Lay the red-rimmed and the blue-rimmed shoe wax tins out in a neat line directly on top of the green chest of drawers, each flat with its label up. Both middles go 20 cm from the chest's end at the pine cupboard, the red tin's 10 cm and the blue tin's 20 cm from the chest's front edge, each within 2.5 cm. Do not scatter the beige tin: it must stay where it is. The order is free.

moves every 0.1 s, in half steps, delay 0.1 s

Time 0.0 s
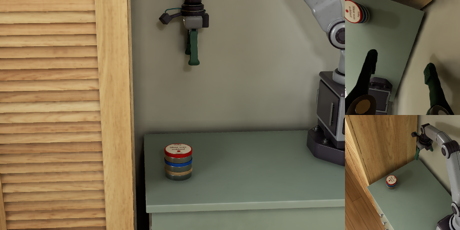C521 R512611658500600500491500600100

hold
R498506489500496500500
R497514472500488500500
R493524448500482500500
R490534427500478500500
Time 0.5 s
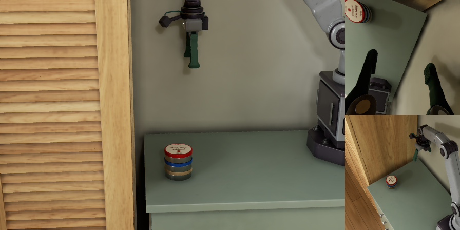C521 R511613654500600500485500599100

R487542413500476500500
R487544409500476500500
R486544408500476500500
R487544409499476502500
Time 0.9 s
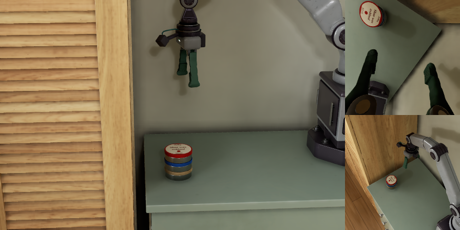C521 R509622636500600501468500595100

R486546410497476501500
R487550413497476501500
R489556414500474500500
R488562419500474500500
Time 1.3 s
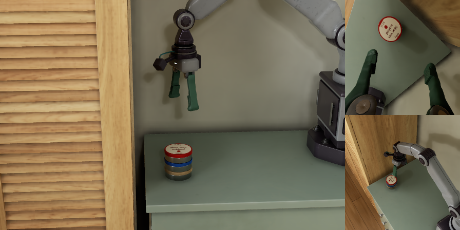C521 R506633617500600500451500587100

R491564432499476502500
R494566451497478501500
R494556468497482501500
R497542486499484502500
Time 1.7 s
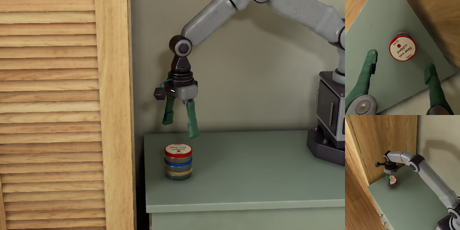C521 R504646604501600500437500578100

R499524494500488500500
hold
hold
hold
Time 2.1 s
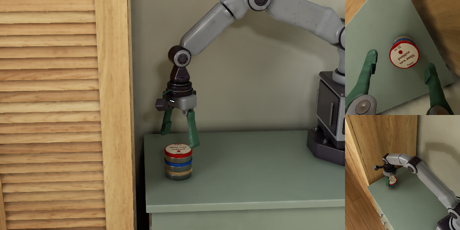C521 R503651602501600500432500573100

hold
R499516502
R498532503
R498540503
R496538502
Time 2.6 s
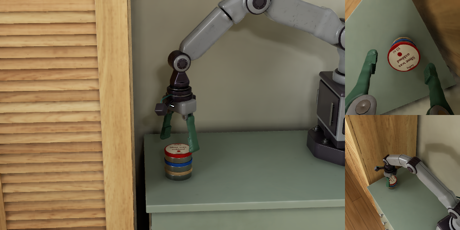C521 R503655603501600500432500573100

R496532502
R497522501
R500510500
hold
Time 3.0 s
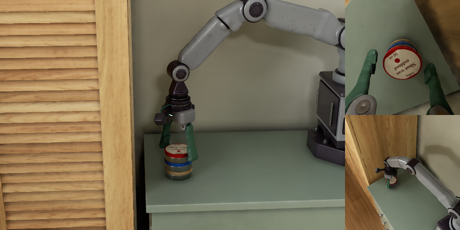C521 R502661603501600500432500573100

hold
R500500500500500500460
hold
hold
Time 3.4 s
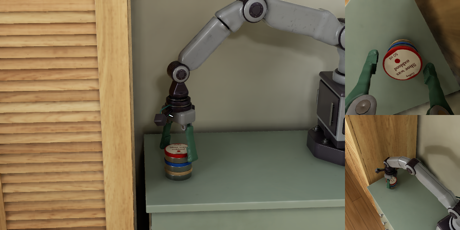C521 R503661603500600500432500573097

hold
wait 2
R500498500
R500486500
R500472500
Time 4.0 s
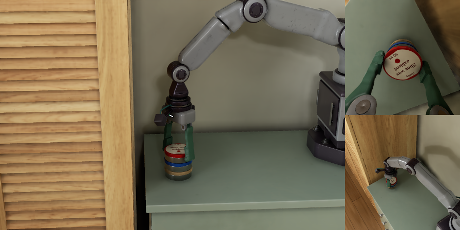C521 R503661603501600500432500573074

R500470500
R500474500
R500486500
R498494499
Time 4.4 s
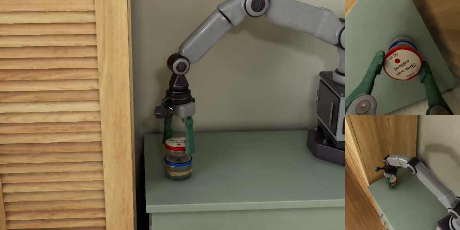C521 R503656603501600500432500573074

hold
R500500500
R504500500
R522498492
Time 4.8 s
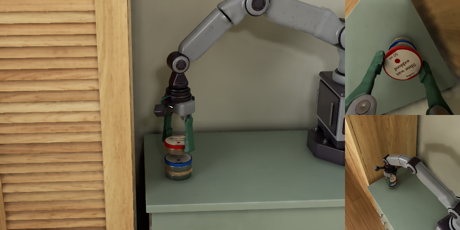C521 R503655603501600500432500573074

R542498482
R571500472
R592504464500500500500
R599516461
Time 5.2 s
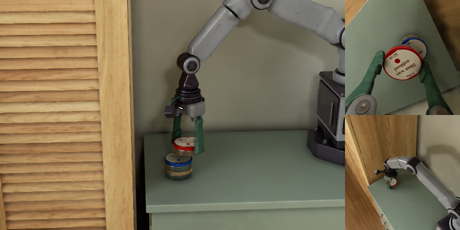C521 R511655600500600500432500573074

R589532465
R566552476
R543564485
R522560492
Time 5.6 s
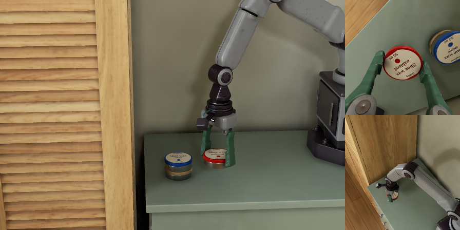C521 R530662592500600500432500573074

R508550498
R500536500
R500522500
R500510500
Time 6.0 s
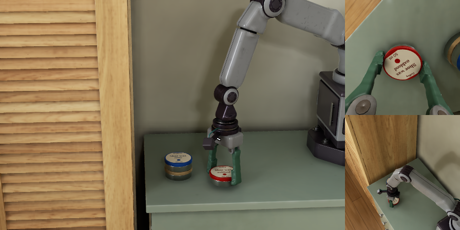C521 R532673591500600500432500573074

hold
hold
R500500500500500500526
hold
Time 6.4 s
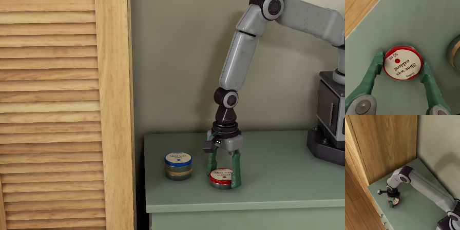C521 R532674591500600500432500573074

hold
hold
R500496500
R500478500
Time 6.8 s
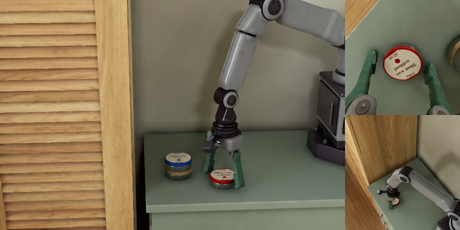C521 R532674591500600500432500573100

R494456501
R476434508
R452424519
R424440530
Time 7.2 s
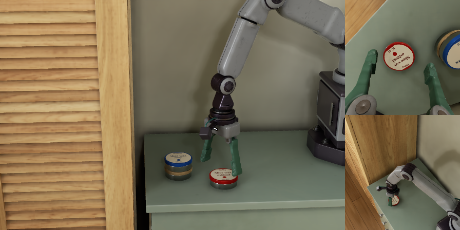C521 R529663593500600500432500573100

R408464536
R407486538
R415496533
R436502525
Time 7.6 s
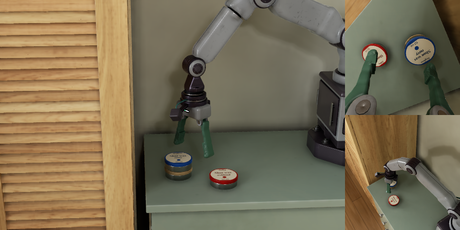C521 R510656600501600500432501573100

R459502516
R478500508
hold
hold
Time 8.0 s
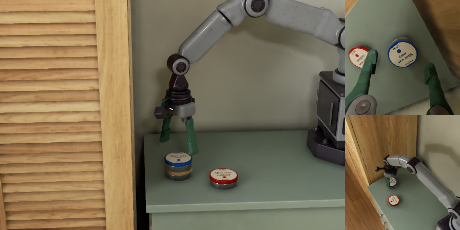C521 R503656603501600500432501573100

R500500500
R500502500
R500516500
R500532500
R500542500
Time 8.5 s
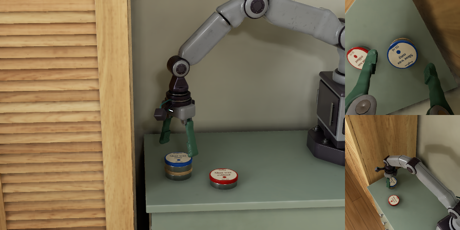C521 R503659603500600500432500573100

R500544500
R500536500
R500524500
R500512500
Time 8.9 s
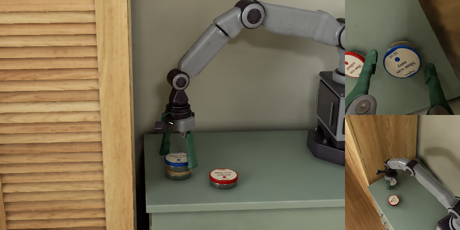C521 R502667603500600500432500573100

hold
hold
R500498500500500500460
hold
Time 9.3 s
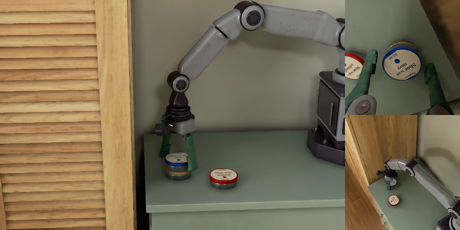C521 R502668603500600500432500573099

hold
hold
R500498500
R500486500
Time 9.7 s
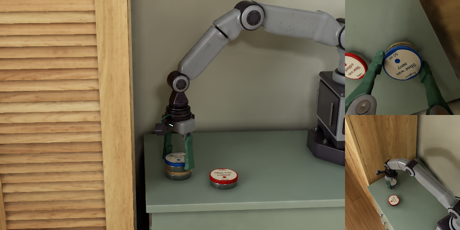C521 R502668603500600500432500573074

R500474500
R500470500
R500474500
R500484500
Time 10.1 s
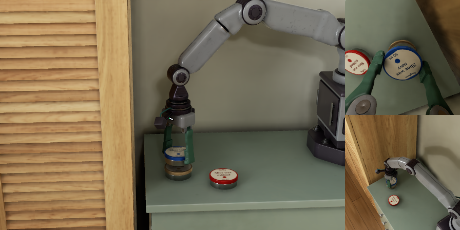C521 R502663603500600500432500573074

hold
hold
hold
R519500507
R539500518
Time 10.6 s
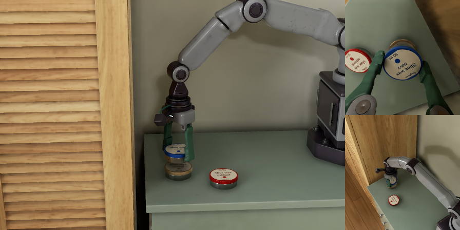C521 R503661603500600500432500573074

R562500530
R578500538500500500500
R584506542
R581516540
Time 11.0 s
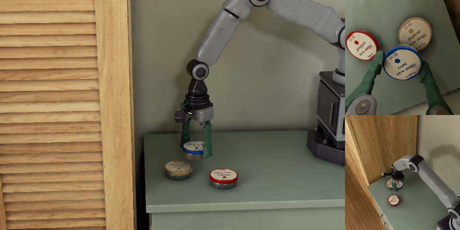C521 R517662610499600500432500573074

R568530532
R548538521
R527542513
R513540506
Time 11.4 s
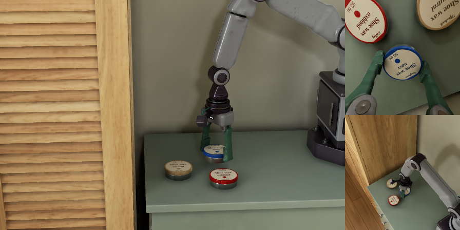C521 R529668616500600500432500573074

R505530503
R500518500
R498510499
hold
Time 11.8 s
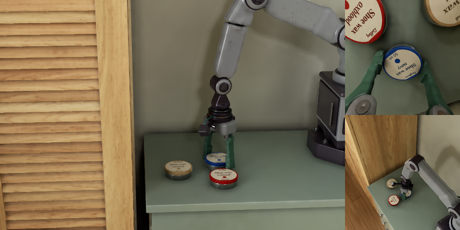C521 R530674616500600500432500573074

hold
R500500500
hold
hold
hold
R500500500500500500526
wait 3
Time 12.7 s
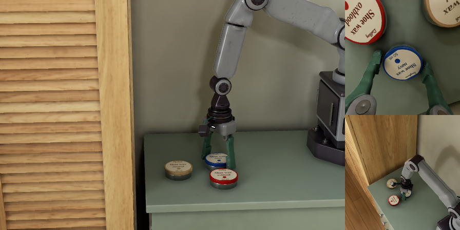C521 R530674616500600500432500573091

R500492500
R500474500
R500450500
R500422500
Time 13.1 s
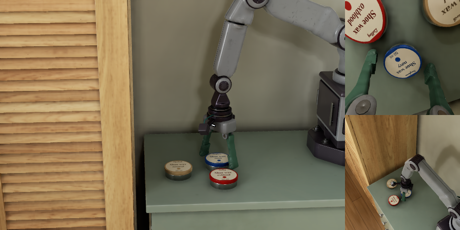C521 R530672616500600500432500573100

R500406500
R498404499
R500416500
R500438500
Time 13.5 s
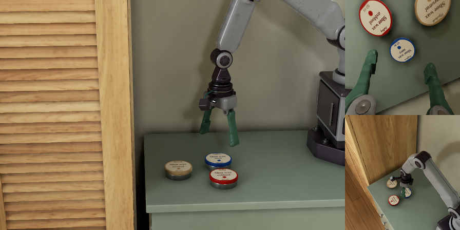C521 R530653616500600500432500573100

R500462500
R500484500
R500496500
hold
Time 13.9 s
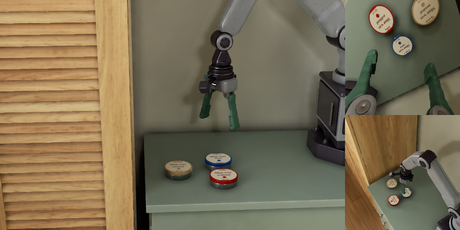C521 R530644616500600500432500573100

hold
hold
hold
hold
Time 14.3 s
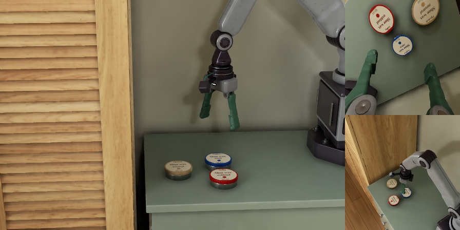C521 R530644616500600500432500573100

hold
hold
hold
hold
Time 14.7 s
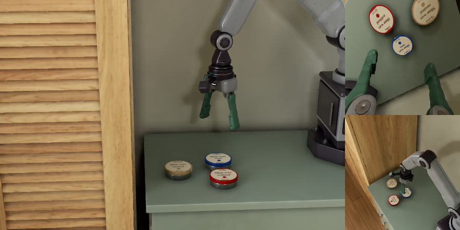C521 R530644616500600500432500573100

done
